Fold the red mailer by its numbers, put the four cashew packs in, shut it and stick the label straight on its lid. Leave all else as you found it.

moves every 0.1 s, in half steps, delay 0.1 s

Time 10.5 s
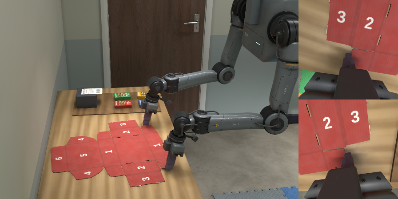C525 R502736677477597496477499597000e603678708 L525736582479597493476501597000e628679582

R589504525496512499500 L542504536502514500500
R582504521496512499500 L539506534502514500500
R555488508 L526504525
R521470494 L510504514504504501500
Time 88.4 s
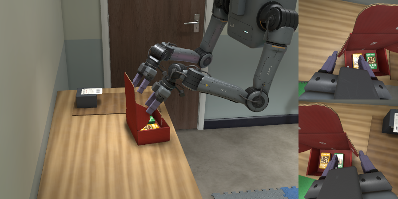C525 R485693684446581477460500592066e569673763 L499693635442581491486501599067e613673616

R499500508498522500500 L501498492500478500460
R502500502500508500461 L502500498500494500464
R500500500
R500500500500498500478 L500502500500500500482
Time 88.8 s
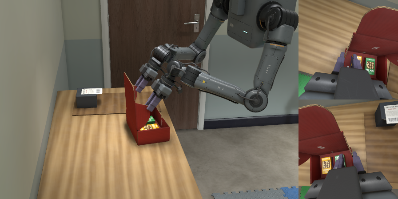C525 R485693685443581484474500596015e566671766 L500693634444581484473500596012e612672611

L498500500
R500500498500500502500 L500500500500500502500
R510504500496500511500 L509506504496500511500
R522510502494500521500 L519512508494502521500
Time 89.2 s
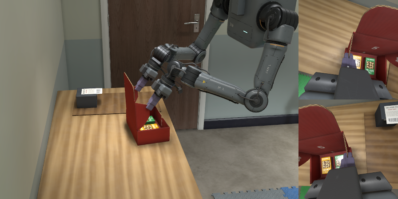C525 R485693685442580484473500596002e564670770 L500693634442580483472500596002e613670606

R528514503493498525500 L524516511493502525500e508446392
R524516502494498523500e426426568 L524518511494502523500e490442411
R522518504494498521500e435434533 L521518510494502521500e479448437
R524520502494498521500e440442507 L521520508494502521500e472458462
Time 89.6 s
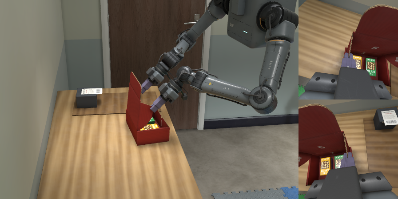C525 R490697686428567480474500596002e547654785 L505697635429567480472500596002e611657586

R524524504494498523500e451462481 L521524508492502521500e472478489
R524528504494498523500e468488462 L523528508492500523500
R526532505493500525500e487510451 L525532509493500525500
R526538505493500529500e519538451 L523538508491500527500
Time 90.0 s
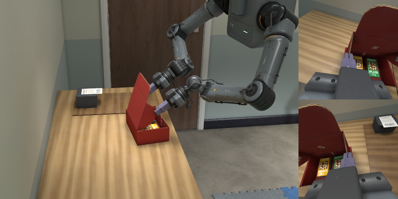C525 R495701688417550476472500596002e539649778 L509701636417550477473500596002e605655586

R524542504492500531500e552562463 L523544508490500531500e512542547
R524546504492502531500e570570474 L521546508492500531500e534556557
R520540504493502527500e565558479 L517540507493500525500e537550552
R512524502e536530490 L509524506496498511500e521526530
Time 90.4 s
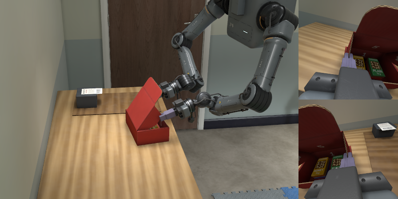C525 R499709689407525473473500596002e552662772 L514709637407525474473500596002e610664596

hold
hold
hold
R500504498500500498500 L500506502500500498519
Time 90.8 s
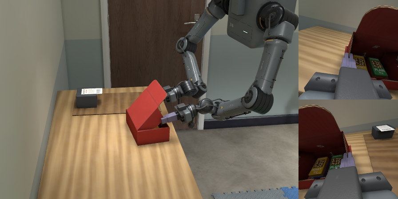C525 R500711689406521473473500596002e553663771 L515711638406521473473500596002e611665598

hold
hold
hold
hold
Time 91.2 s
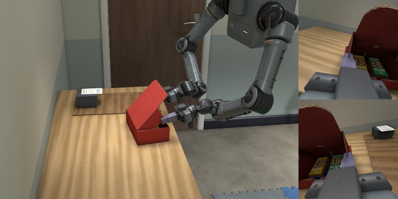C525 R500711689406521473473500596002e553664771 L515711638406521474473501596007e611665598

hold
L508498503
L531490510e536512501
L548484515e562520505
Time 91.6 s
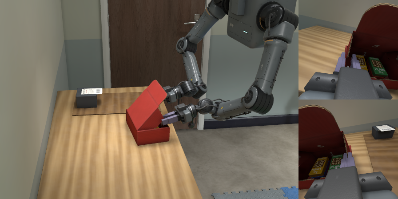C525 R500711689406521473473500596002e553664771 L516711638406522474473500596021e614667598

L556484516e568520508
L549486497500500500479e569510499
L535492452e575494471
L521498420495502495500e566478451
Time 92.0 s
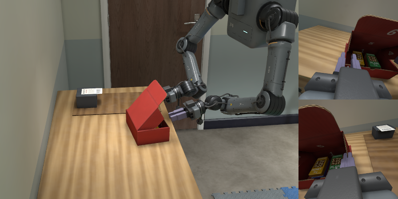C525 R500711689406521473472500596002e553663771 L527708639406523474473500596021e630668596

L510500427484506485500
L496500442478508478500
L482500452476508475500
L471502458476510473500
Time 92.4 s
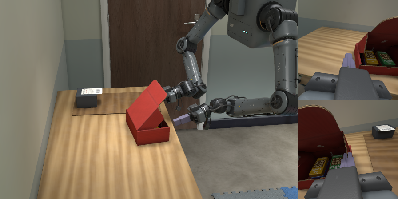C525 R500711689406521473473500596002e553663771 L528708623408531474478516596000e634661585

L463502469478512474500
L456500476478512476500
L452500483478514474500
L452502487478514474500
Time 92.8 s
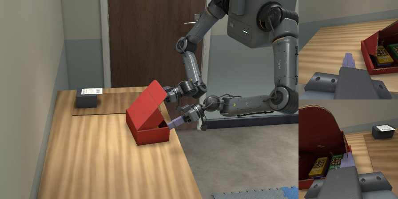C525 R500711689406521473472500596002e553663771 L519708617414544476492535593000e628655579

L450502485480514476500
L449502489480516476500e462476485
L450500487480518474500
L452502487480520474500
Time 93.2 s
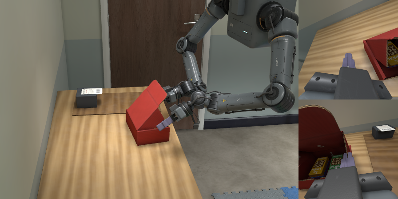C525 R500711689406521473472500596002e553663771 L508708614420556477510550586000e620651576

L452502487482520474500
L451502489482520474500
L450502493482520476500
L451504499484522477500
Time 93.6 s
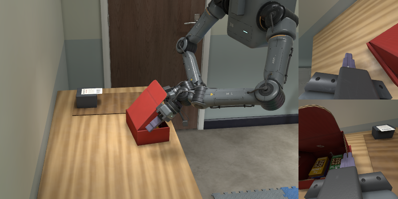C525 R500711689406521473472500596002e553663771 L496708611429567479533558575000e610650579

L453504510484524475500
L456504520484524475500
L462506532486524475500
L470506539488524477500
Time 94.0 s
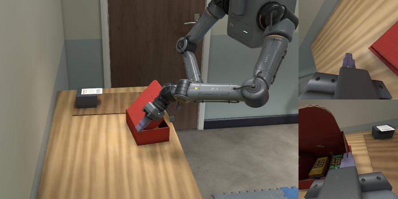C525 R500711689406521473472500596002e553663771 L486709613438577482555558560000e597650587

L478506545488524477500
L481504547488526477500
L483504550488526477500
L487506550490526478500
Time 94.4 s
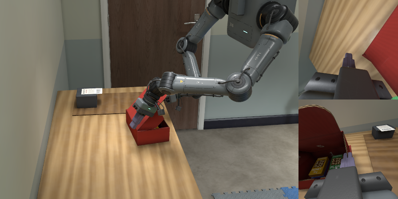C525 R500711689406521473472500596002e553663771 L481710623449585486575552542000e584648597

L486506554491526480500
L483512560493520482500
L482526574496510491500
R502504500500500498511 L490542577
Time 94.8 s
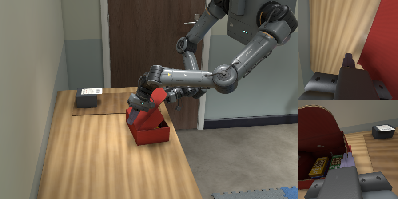C525 R500711689406521473473500596002e553663771 L477713636459591488587542525000e573645610

L504558554500500500500
R502504500501502496519 L513556529
R500500498 L512536512
hold
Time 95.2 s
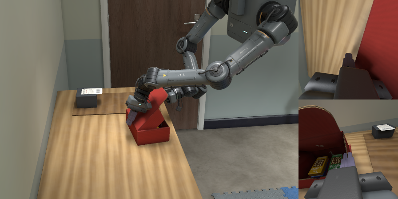C525 R500712689406523474473500596002e554664771 L476721646461591489588541525000e572646616

L508518503
hold
hold
R517496505500498500500
